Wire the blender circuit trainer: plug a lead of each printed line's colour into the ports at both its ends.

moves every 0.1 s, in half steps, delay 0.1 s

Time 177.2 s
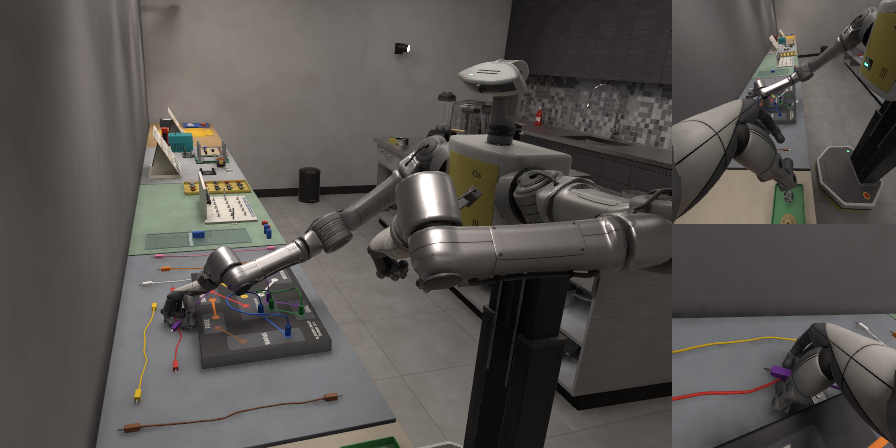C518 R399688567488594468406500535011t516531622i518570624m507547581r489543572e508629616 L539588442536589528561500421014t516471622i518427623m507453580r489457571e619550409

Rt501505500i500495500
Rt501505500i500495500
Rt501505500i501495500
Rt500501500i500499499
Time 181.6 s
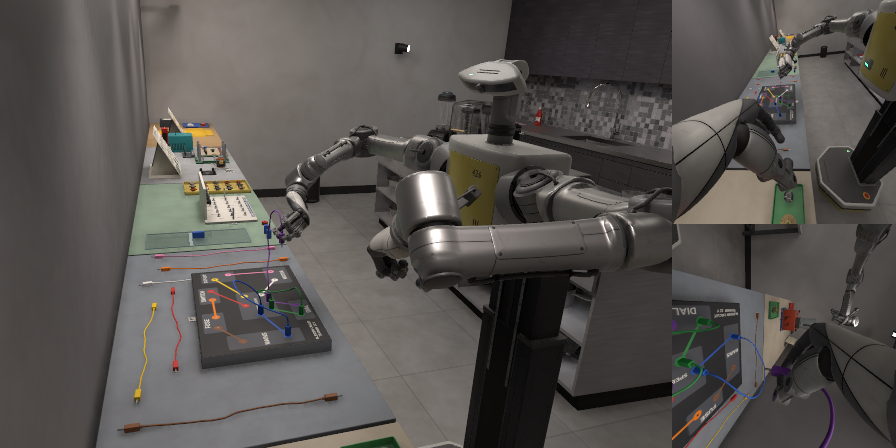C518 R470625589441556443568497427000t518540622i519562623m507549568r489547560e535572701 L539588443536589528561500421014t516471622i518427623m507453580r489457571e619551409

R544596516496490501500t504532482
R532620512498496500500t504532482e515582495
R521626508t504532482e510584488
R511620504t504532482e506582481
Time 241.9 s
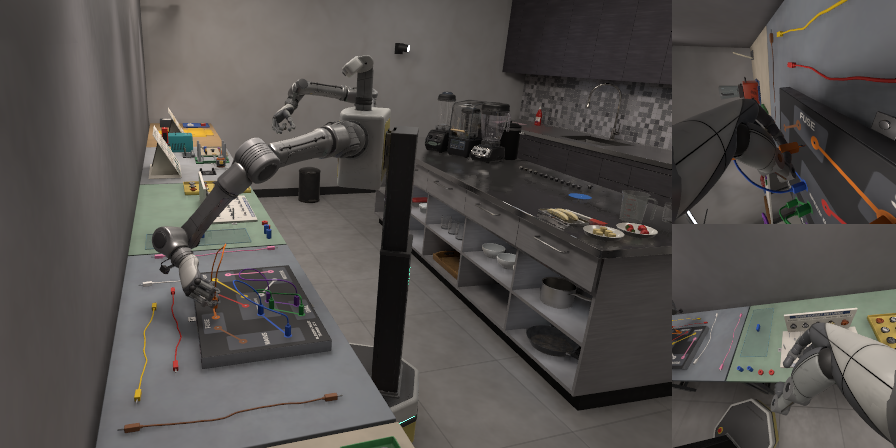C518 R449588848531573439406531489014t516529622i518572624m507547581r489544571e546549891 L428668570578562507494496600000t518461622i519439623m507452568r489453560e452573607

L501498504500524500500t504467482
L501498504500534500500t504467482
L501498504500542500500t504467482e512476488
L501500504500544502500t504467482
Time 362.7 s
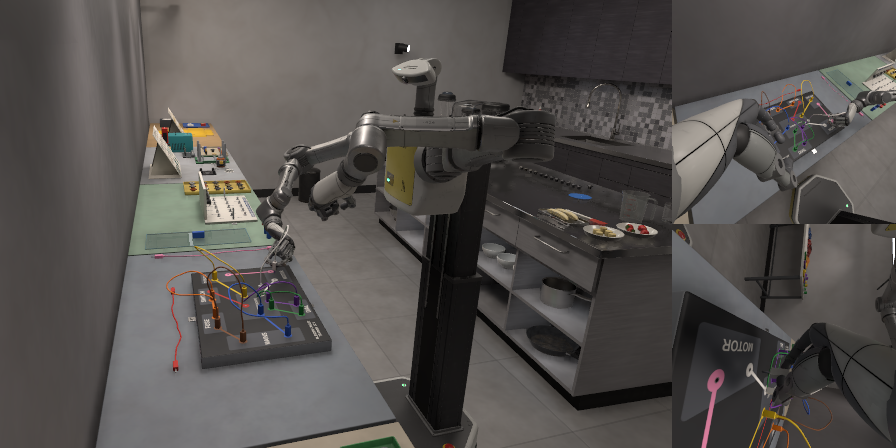C518 R460667635469561427589492456000t518539622i519562623m507549567r489547559e472602760 L507588542524573564595469500014t516471622i518428624m507453580r489457571e607536515

R500506502t501516494
Rt501516494
Rt501516494
Rt501516493
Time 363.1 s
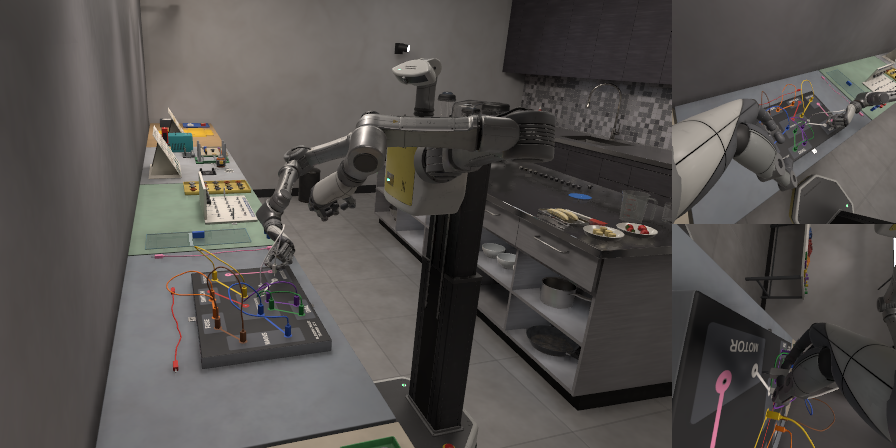C518 R460669635469561427589492456000t518539622i519563623m507549567r489547559e472603759 L507588542524573564595469500014t516471622i518428624m507453580r489457571e607536515

Rt501516493
Rt501516493
R504502503498500500500t501516494
R503508505494500497500t501516494
R503510505494500497500t501516494
R503512505t501516493
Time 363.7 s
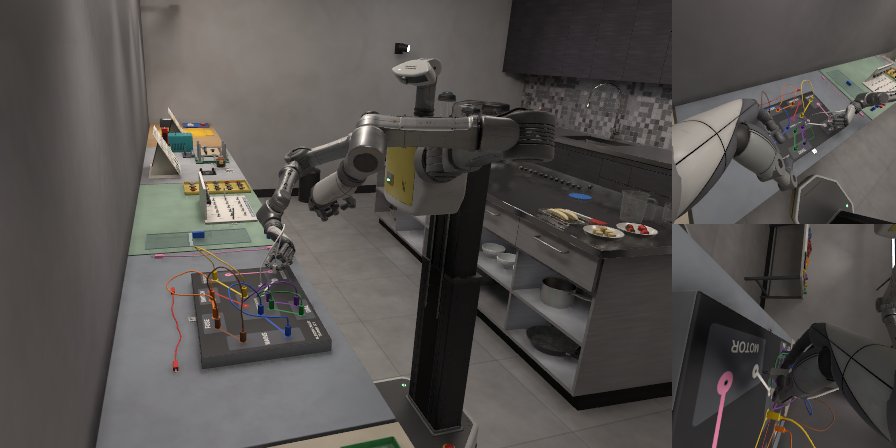C518 R460669635470560426589491456000t518539622i519563623m507549567r489547559e474605760 L507588542524573564595469500014t516471622i518428624m507453580r489457571e607536515

R502510502t501516493
R502508500t501516493
R502506500t501516494
R502506502t501516494
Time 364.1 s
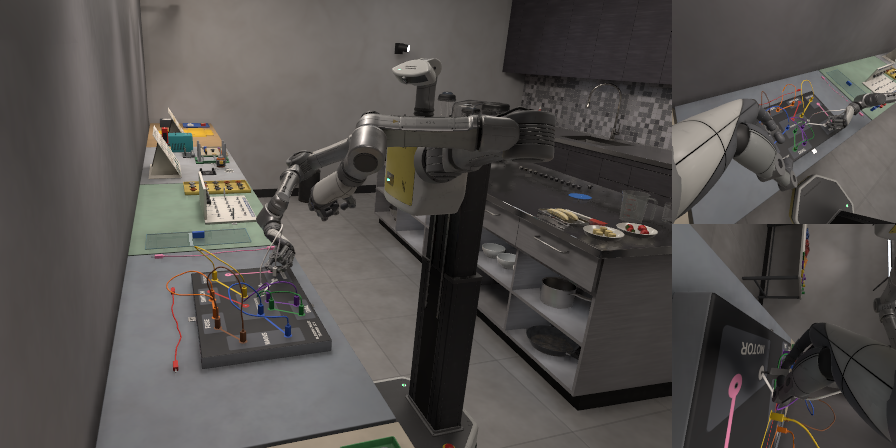C518 R460672635470560425589490456000t518539622i519563623m507549567r489547559e475608760 L507588542524573564595469500014t516471622i518428624m507453580r489457571e607536515

R501506504t501516494
R502504502t501516493
R502504502t502519492i504481490
Rt503523489i505478487
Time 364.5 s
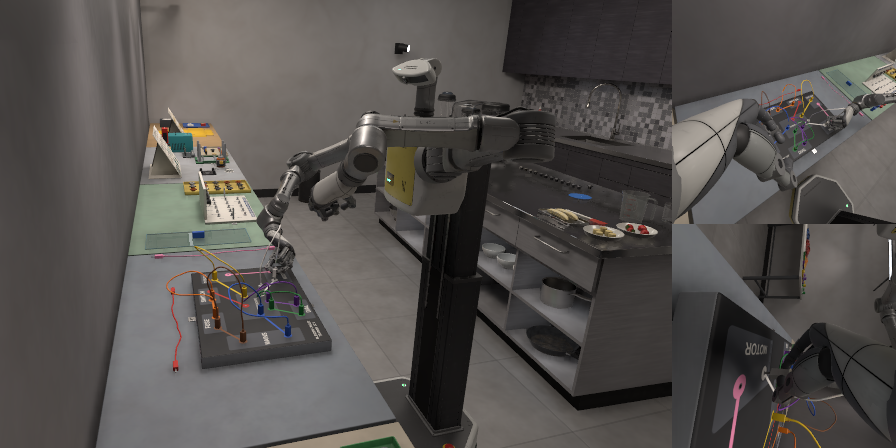C518 R460673635470559425589490456000t518539622i519563623m507549567r489547559e475609759 L508588542524573564595469500014t516471622i518428624m507453580r489457571e607536515

Rt503526487i506475484
Rt503529485i506472482
Rt504533481i507469477
R502508502t504533481
R502516500t504533481
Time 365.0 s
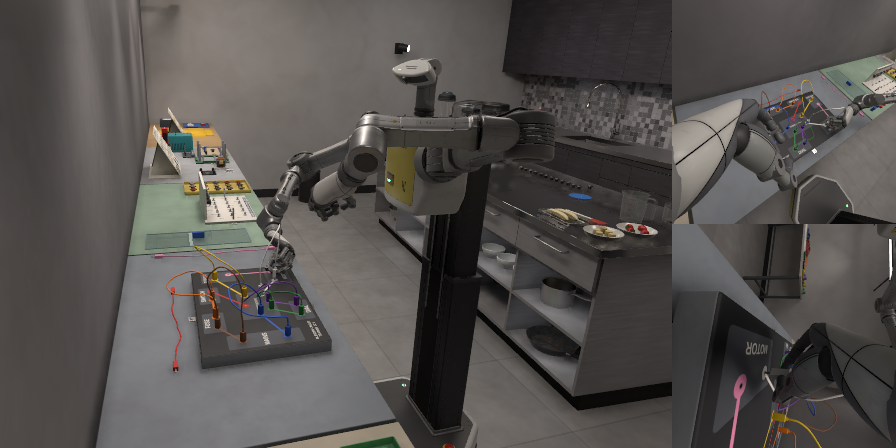C518 R460673635470560425589490456000t518540622i519562623m507549567r489547559e475609759 L507588542524573564595469500014t516471622i518428624m507453580r489457571e607536515

R502522500t504533482
R502524500t504533482
R502526500t504532482
R502528500t504532483i507469478
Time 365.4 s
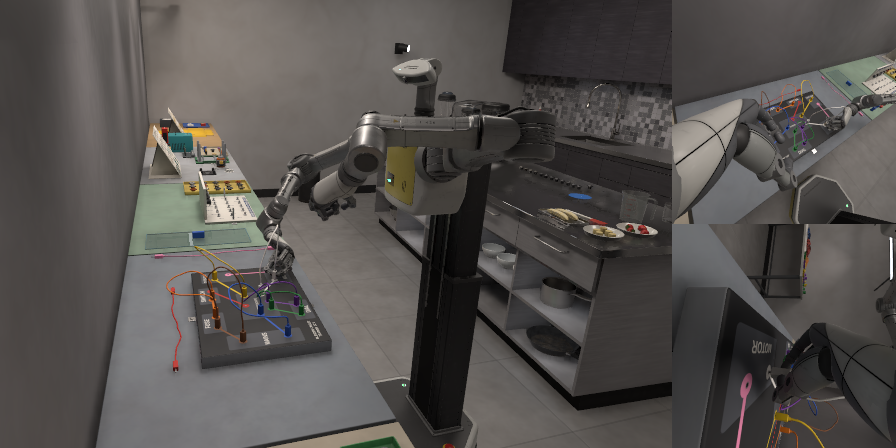C518 R460676635470559425589490456000t518540621i519562623m507549567r489547559e476612758 L508588542524573564595469500014t516471622i518428624m507453580r489457571e607536515

R502522500t504533483e500510490
Rt504532483
Rt504533483
Rt504533483
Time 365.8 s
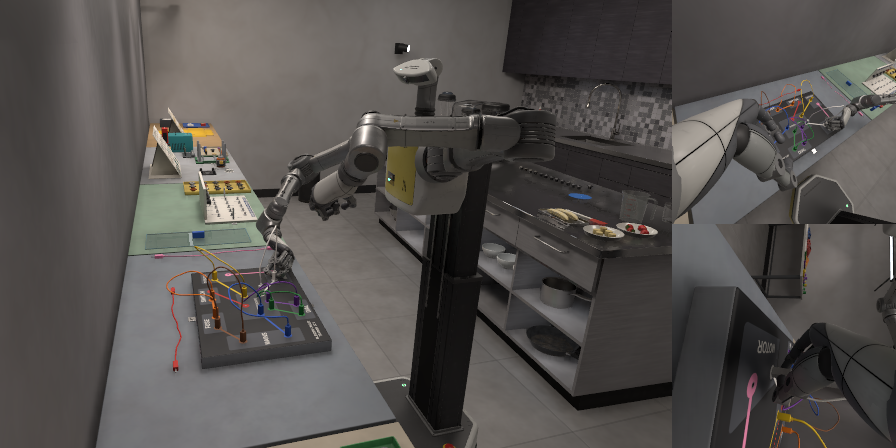C518 R460676635470559425589490456000t518540621i519562623m507549567r489547559e476612758 L508588542524573564595469500014t516471622i518428624m507453580r489457571e607536515

R504520501t504533483
R504518501t504533483
R504508501t504533483
R506498501t504533483
R504494501t504533483
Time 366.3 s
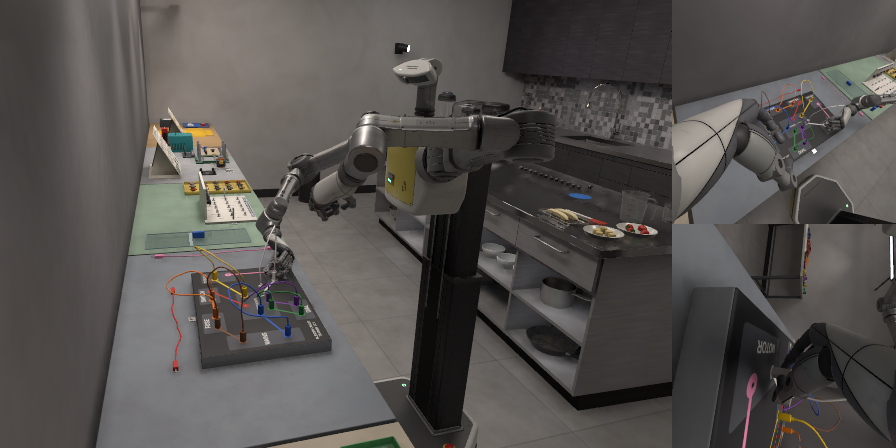C518 R460676635470560426589490456000t518540621i519562623m507549567r489547559e476611758 L507589542524573564595469500014t516471622i518428624m507453580r489457571e607536515

R504492501t504533483
R504496501t504533483
R504500501t504532483
Rt504532482
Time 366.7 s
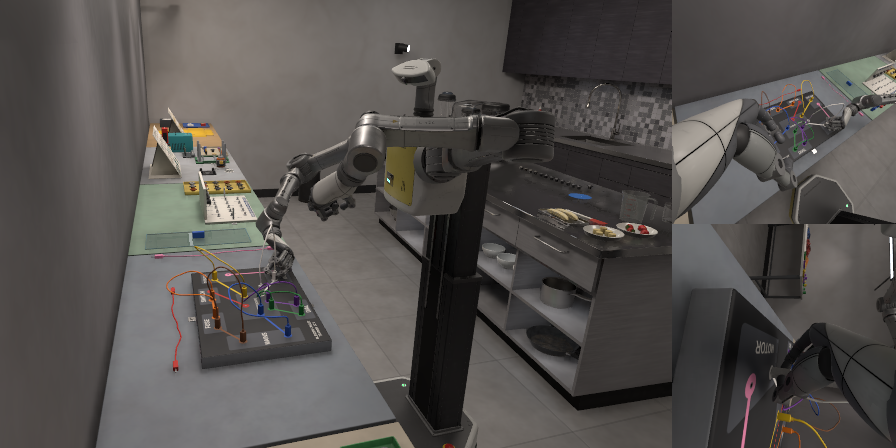C518 R460676635470560426589490456000t518540622i519562623m507549567r489547559e476611758 L507588542524573564595469500014t516471622i518428624m507453580r489457571e607536515

Rt504533482
Rt504533483
Rt504533483
Rt504531483i507470479m500499501r500499501 L501500506500502500500t500503500i500498500
Rt502520491i504480488m499499504r500498504 L497504518500506502500i500497500
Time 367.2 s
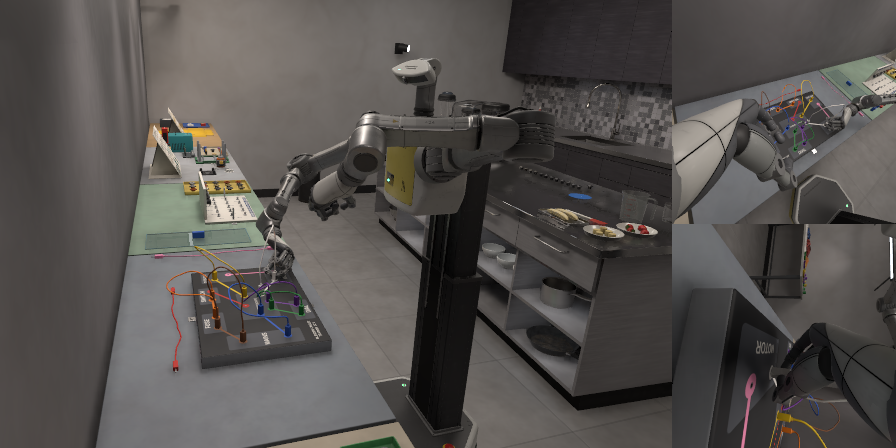C518 R460676635470560425589490456000t518540622i519562623m507549567r489547559e476611758 L507588542524573564595469500014t516471622i518428624m507453580r489457571e607536515

Rt499501498i500498497m499500507r500497508 L490508531500510502500
Rt498490501i498509501m499500509r500500508 L484514546500514502500
R502502500t498489501i498511501m500499509r500498507 L477520559499520504500
Rt498489501i498512501r500499505 L472526574499524506500
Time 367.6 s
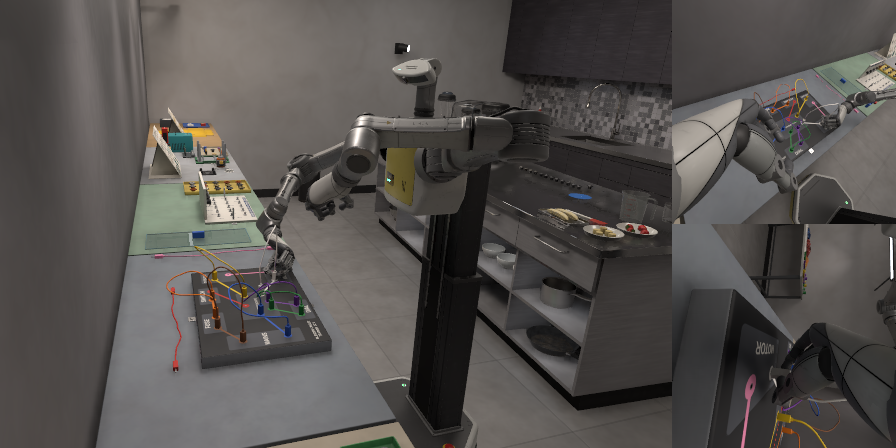C518 R460676635470560425589490456003t518537621i519564622m507548573r489544566e476611758 L505590548528573562595470493018t516473622i518425624m507453580r489457571e603536514

R503496507t499495500i499504500m500499504 L468528586501528506500
R508480522t500499500 L467528592501530506500
R514458535t500502500i500498500 L467528594501532506500
R520432544e502444547 L467526594501534506500e398506502
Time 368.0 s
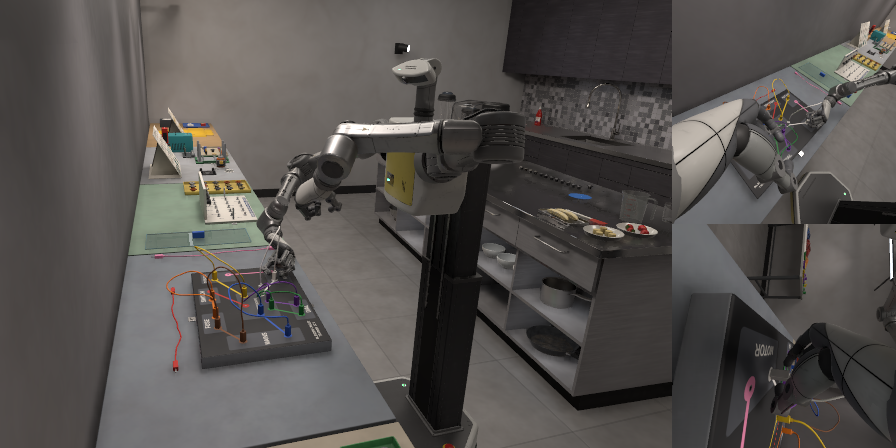C518 R461675637470560426589490456017t516527622i517574623m507547580r489543571e476610760 L499597564537574556593473474018t516474622i518425624m507453580r489457571e589537512

R520410546e501426551 L467526594503534507500e393506509
R516390537e500420547 L465526593503534507500
R511376526e499416538 L465526591503534507500
R505372517e499416530 L468526590505536507500
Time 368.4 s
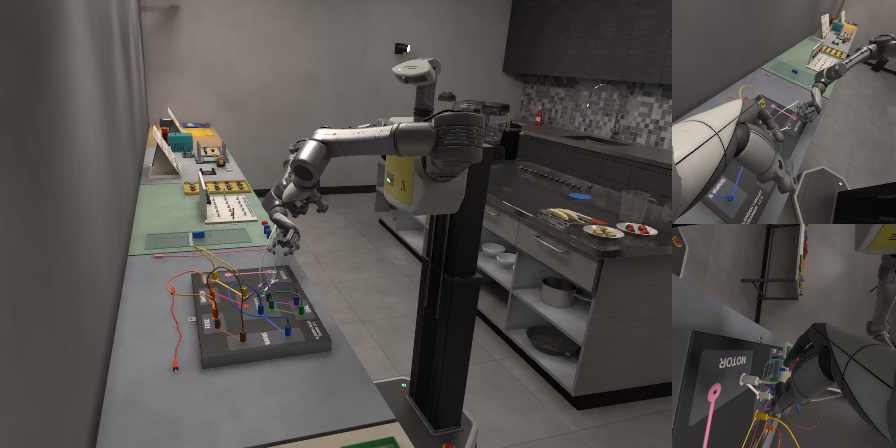C518 R464653646470560426589490456015t516529622i518573623m507547580r489544571e477590773 L491603586548576544582478448018t516474622i518425624m507453580r489457571e561539514

R498374520505504497500 L467524592505536507500
R488386534518514491500 L467524592505536507500
R476404557529524485500 L467524592505536507500e390534549
R461436580535532478500 L469524592505538505500e390534559
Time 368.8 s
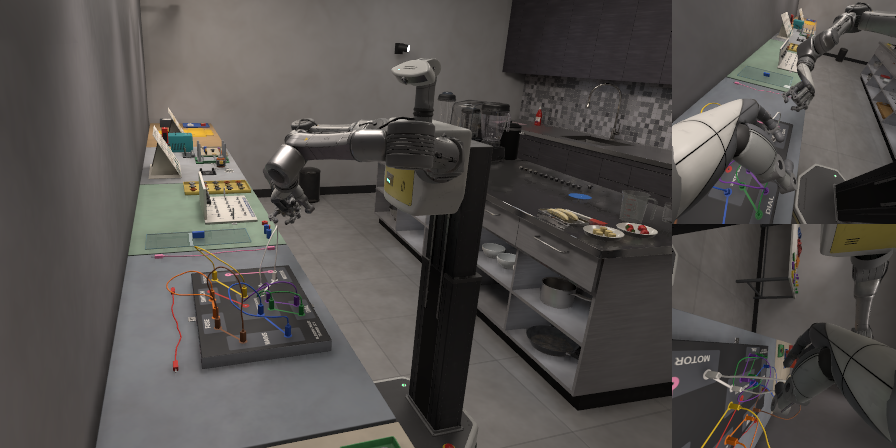C518 R463631651468565431587490451014t516529622i518573623m507547580r489544571e477573778 L484608602555576534568483429018t516474622i518425624m507453580r489457571e544544520

R450462595537536474500 L469524594505538505500
R448466596538538470500e529434519 L467524594505536505500
R449460590536540468500 L467526592505536505500
R450452584533540465500 L470526590507536505500
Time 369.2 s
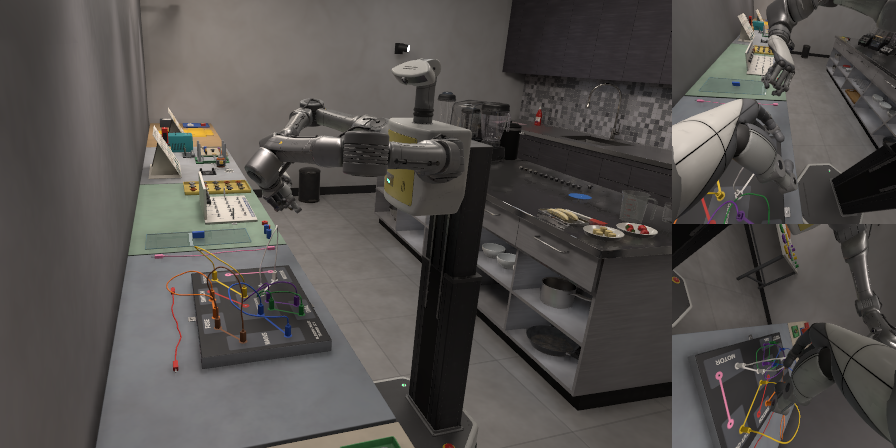C518 R453621671468585459570492429014t516529622i518573623m507547580r489544571e484555784 L477614621560577520546487412018t516474622i518425624m507453580r489457571e522552533

R453446581531540461500 L470524590508536503500e417548597
R453442579528540458500e501482496 L470524590508534503500e422540608
R454440577524538458500e497478491 L470526590506534503500e430540615
R453440579522540455500e494480489 L470526588506534503500e439544623
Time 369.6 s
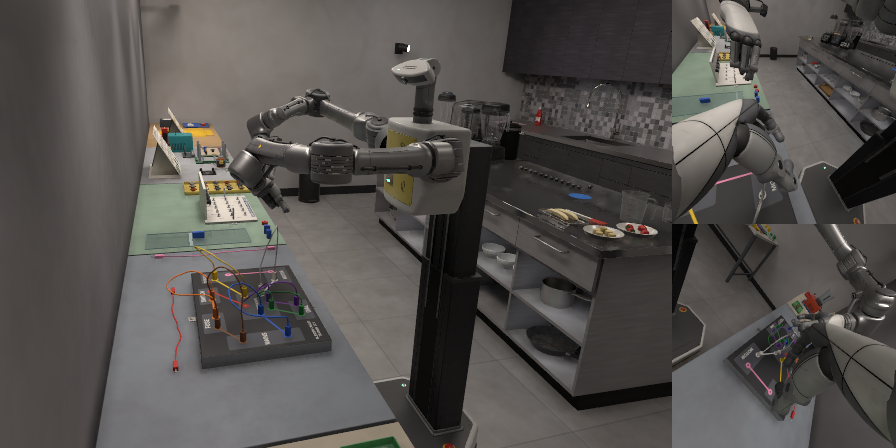C518 R443611690486598487544494410014t516529622i518573623m507547580r489544571e489547786 L469619640563578508521493402018t516474622i518425624m507453580r489457571e504561554

R451434581518540455500e488482486 L470526588506532503500e446544628
R450434584514540454500e485490483 L472532586506530503500e459544639
R450432586510538455500e481494480 L476536577506528501500e470542641
R453434583508536457500e478496478 L483540560504524501500
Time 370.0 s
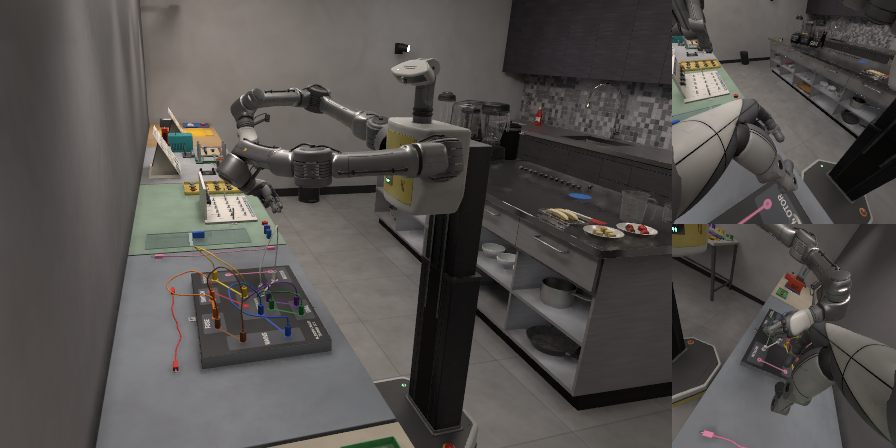C518 R434598708517599499514497401014t516529622i518573623m507547580r489544571e489542785 L462626659562578496497497400018t516474622i518425624m507453580r489457571e492570580

R460440574504530464500 L489542541504518503500
R472452554503522472500 L496538522502514502500
R482468533501514482500 L501528508502508502500
R492484513 L504514501502504502500
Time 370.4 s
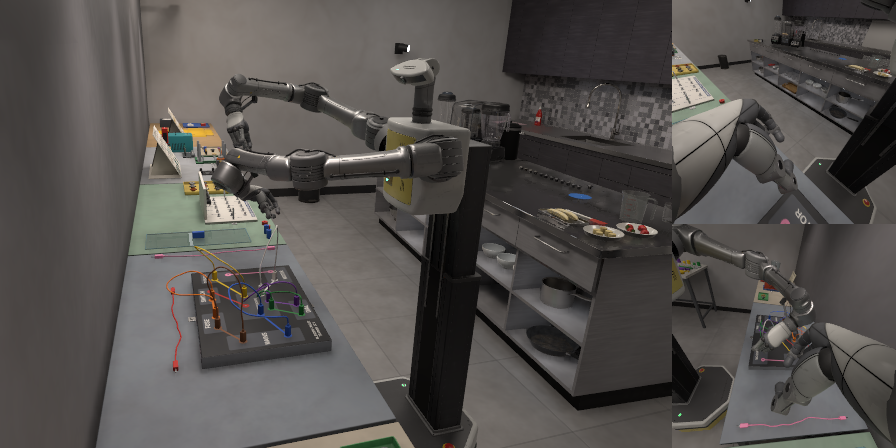C518 R426585724541591495491499400014t516529622i518573623m507547580r489544571e486541782 L458635669561578489482500402018t516474622i518425624m507453580r489457571e490577601

R500496500500502498500
hold
R504498499
hold
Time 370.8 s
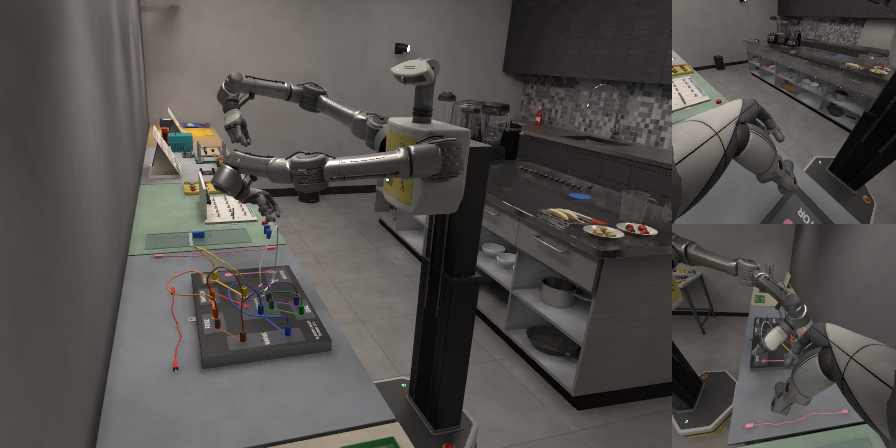C518 R425583726545589494488499401014t516529622i518573623m507547580r489544571e485541781 L458637669560579488480500402018t516474622i518425624m507453580r489457571e490579603

hold
L503498496
R505498497 L503498494
hold
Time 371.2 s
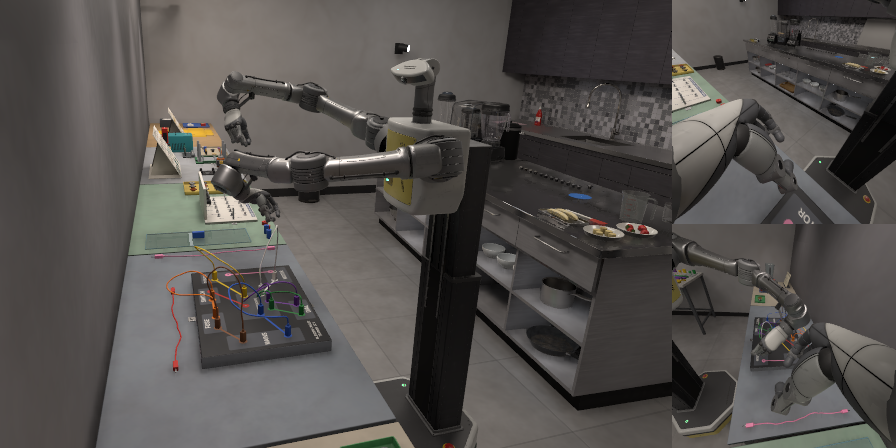C518 R425583726545589494488499401014t516529622i518573623m507547580r489544571e485542781 L458637669560579488480500402018t516474622i518425624m507453580r489457571e490579604

hold
hold
hold
B500496502
B499490506
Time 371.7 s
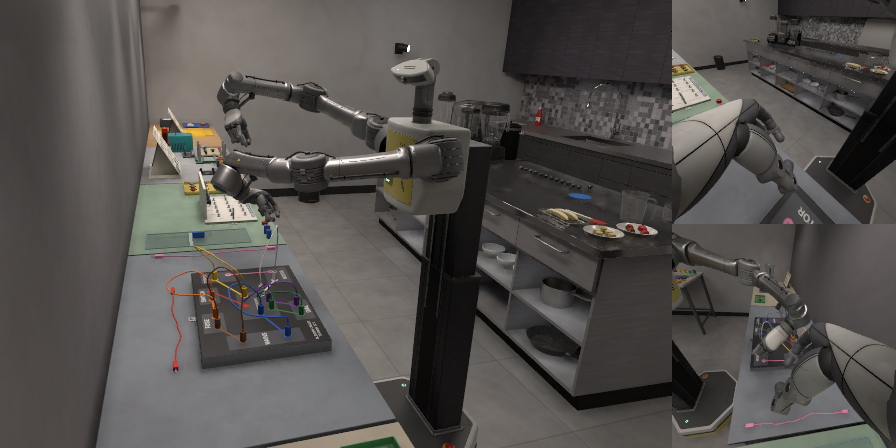C518 R425583726545589494488499401014t516529622i518573623m507547580r489544571e485541781 L458637669560579488480500402018t516474622i518425624m507453580r489457571e490579603

B498484510
B498478514
B497471517
B497466520
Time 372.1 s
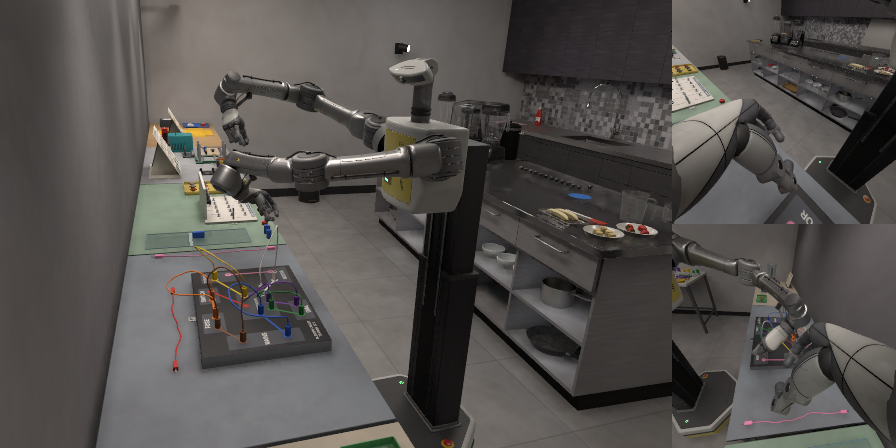C518 R421583728545589495491499400014t516529622i518573623m507547580r489544571e478542786 L456637672561579490484500401018t516474622i518425624m507453580r489457571e491579609

B497461524
B497457527
L505498497 B496452529
B496448531
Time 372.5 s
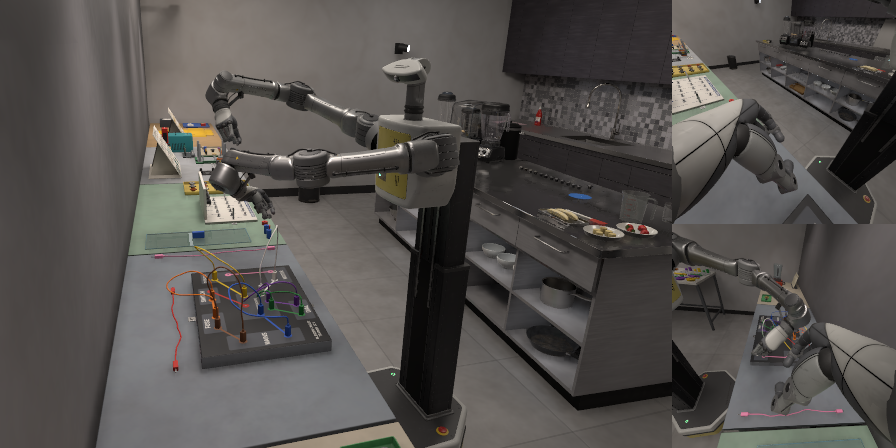C518 R413583732545589499498499400014t516529622i518573623m507547580r489544571e465542795 L452637679561579495491500400018t516474622i518425624m507453580r489457571e491579619

B496446533
B495443535
B495441536
B496439537
